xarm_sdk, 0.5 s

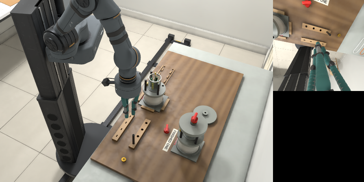R 350 -273 166, 0 1 -100, 61 -79 -1, 21. Base. Camera 482 -1013 1070, -9 69 -72, 99 13 0
arm.set_servo_cartesian([349.9, -273.3, 166.1, -179.6, -0.3, 37.6])
arm.set_gripper_position(137)
base.move(0.0, 0.0, 0.0)

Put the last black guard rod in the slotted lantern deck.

arm.set_servo_cartesian([376.4, -335.6, 124.8, -180.3, 0.2, 39.4])
base.move(-0.1, -0.2, 0.0)
